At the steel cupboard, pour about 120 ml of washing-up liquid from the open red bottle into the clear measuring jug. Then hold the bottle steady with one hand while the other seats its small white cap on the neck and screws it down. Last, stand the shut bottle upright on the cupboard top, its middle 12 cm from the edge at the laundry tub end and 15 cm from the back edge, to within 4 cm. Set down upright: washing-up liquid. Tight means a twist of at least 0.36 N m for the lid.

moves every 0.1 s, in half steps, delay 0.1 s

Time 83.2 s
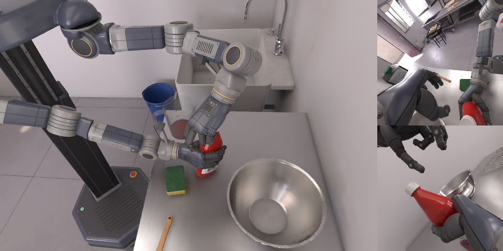C549 R513671375591510541542486410015t519528623i520565623m504552627r488555620l474563609e384650394 L499639358498600501577501564050t515486624i524421625m506421625r490460566l478461560e484605434

R496496501
hold
Lt500498500i500502500m500502500
R494496499502500499500 L497496502500494500500t500495500i500503500m500503500l501500499
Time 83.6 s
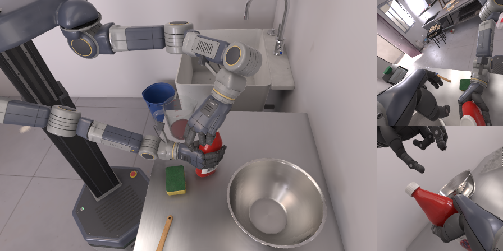C549 R513671375591510541542486410015t519528623i520565623m504552627r488555620l474563609e383650394 L499639358498600501577501564049t515486624i524421625m506421625r490460566l478461560e484605434

R494494499505500497500 L498492504500486500500t500498500i500502500m500502500l501500500
R493494497507500495500 L497488507500478500500t500494500i500503500m500503500r500500499l500500499
R490494497508500494500 L497484507499470498500t499501500i500499500m500499500r500500501l500499500
R490496497508500494500 L499484508499466498500i500499500m500499500
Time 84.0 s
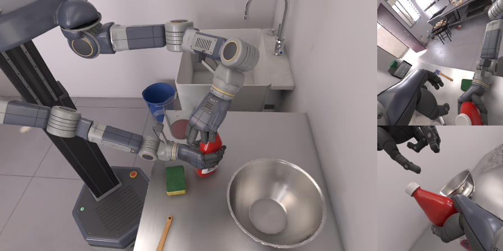C549 R512671375591504541542490410015t519528623i520565623m504552627r488554620l474563609e383651394 L500636359498600500563501578043t515482624i524423625m506423625r490460566l478461559e485606440

R492496499508500494500 L500488510500464500500r500500501l500500501e498498543
R492498499509500496500 L501494512500464500500e499496540
R492502499507500495500 L500496514502464499500
L500498514502464499500
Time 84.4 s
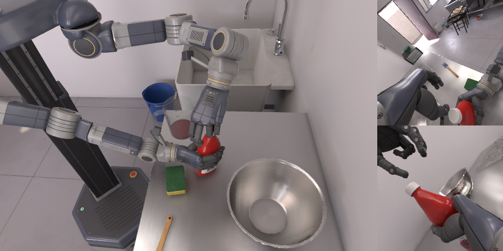C549 R511671374591498541541493409015t519528623i520565623m504552627r488554620l474563609e383651393 L501635362498600501539500592046t515484624i524423625m506423625r490460567l478461560e484605450

R496500498 L500500514499464498500
L500500514499464498500
L502500513500464500500e492492537
R496498501501500502500t498535486i500496499l499499500 L501500512500464500500
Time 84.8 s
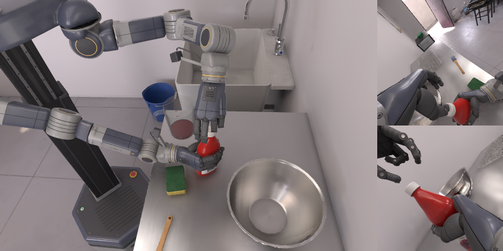C549 R511671374591498541541493409015t519528623i520565623m504552627r488554620l474563609e383651392 L501636364498600500516500599046t515484624i524423625m506423625r490460567l478461560e483605459

L501498512500464497500
L500498514500466497500
L500498514500466500500
L502500513500464500500e492480523
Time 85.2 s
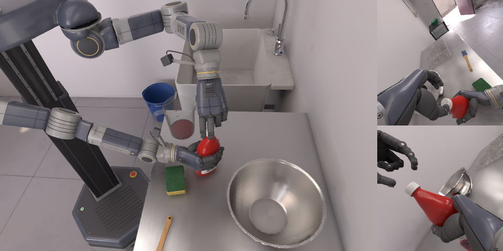C549 R511671374591498541541494409015t519528623i520565623m504552627r488554620l473563609e383651392 L502636367499600500489500599046t515484624i524423625m506423625r490460567l478461560e481602465

Rl501498499 L501500512500464500500e490474524
L501498512499464498500
L501498512499466498500
Rl499501500 L500498510500474500500
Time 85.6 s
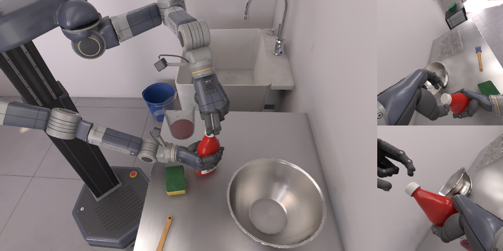C549 R511671374591498541541494409015t519528623i520565623m504552627r488554620l474562609e383652393 L503636370500600499462501593046t515484624i524423625m506423625r490460567l478461560e479597470

L497500507500484500500
L497498502502492499500
hold
hold
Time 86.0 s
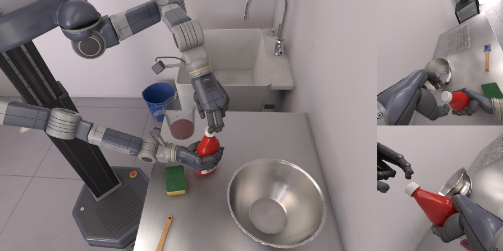C549 R511671374591498541541494409015t519528623i520565623m504552627r488554620l473564609e383652393 L504636370500600500455500589046t515484624i524423625m506423625r490460567l478461560e478595470

hold
R491494504498500494500 L490502503
R486492505497500490500 L483504504
R483492504496500488500 L482502505
